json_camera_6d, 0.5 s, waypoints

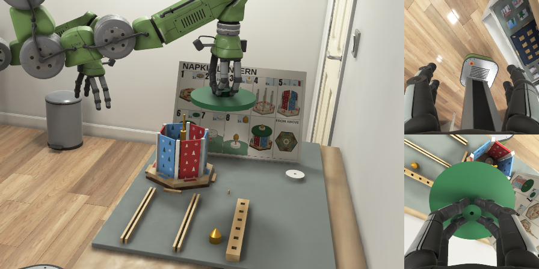R 57 -118 1291, -6 93 37, -34 -37 87, 7, tips 19 -10 146, 18 13 146, -18 15 145, -18 -14 146. L -377 -120 1661, -6 93 37, 65 32 -69, 126, tips 18 74 147, 18 -74 147, -18 -74 147, -18 74 147. Base. Camera 657, 7 -93 -37
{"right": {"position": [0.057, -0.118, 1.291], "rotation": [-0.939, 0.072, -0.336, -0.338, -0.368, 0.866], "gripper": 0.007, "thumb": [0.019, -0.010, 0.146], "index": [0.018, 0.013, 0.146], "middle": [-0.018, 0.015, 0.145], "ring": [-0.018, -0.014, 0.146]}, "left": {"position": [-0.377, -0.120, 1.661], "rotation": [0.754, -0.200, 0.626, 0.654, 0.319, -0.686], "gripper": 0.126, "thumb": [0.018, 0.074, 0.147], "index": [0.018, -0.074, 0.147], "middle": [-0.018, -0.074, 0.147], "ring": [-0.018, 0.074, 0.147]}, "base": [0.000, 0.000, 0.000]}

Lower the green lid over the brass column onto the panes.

{"right": {"position": [0.060, -0.116, 1.291], "rotation": [-0.939, 0.069, -0.337, -0.338, -0.370, 0.866], "gripper": 0.000, "thumb": [0.019, -0.003, 0.143], "index": [0.018, 0.000, 0.141], "middle": [-0.018, 0.004, 0.141], "ring": [-0.018, -0.002, 0.141]}, "left": {"position": [-0.373, -0.119, 1.661], "rotation": [0.754, -0.199, 0.626, 0.653, 0.321, -0.686], "gripper": 0.126, "thumb": [0.018, 0.074, 0.147], "index": [0.018, -0.074, 0.147], "middle": [-0.018, -0.074, 0.147], "ring": [-0.018, 0.074, 0.147]}, "base": [-0.044, 0.048, -0.002]}
